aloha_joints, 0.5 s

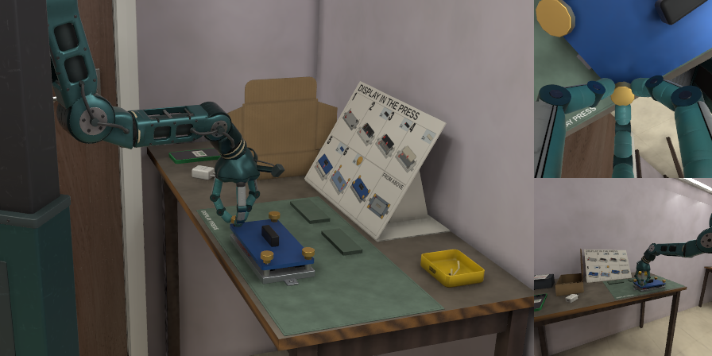R joints 44 5 83 12 -50 162, 377 -263 58, 0 0 -100, -86 50 0, 20, tips 0 -19 151, 16 9 152, -15 9 152. Torso joints 836. Base. Camera -1162 -755 731, 91 25 -34, 27 -96 2
[0.770, 0.093, 1.447, 0.210, -0.867, 2.821, 0.13, 0.000, -0.019, 0.151, 0.016, 0.009, 0.152, -0.015, 0.009, 0.152, 0.836, 0.000, 0.000, 0.000]

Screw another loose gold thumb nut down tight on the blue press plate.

[0.883, 0.189, 1.325, 0.644, -1.211, 1.940, 0.18, 0.000, -0.023, 0.151, 0.019, 0.011, 0.151, -0.019, 0.011, 0.151, 0.836, 0.000, 0.000, 0.000]
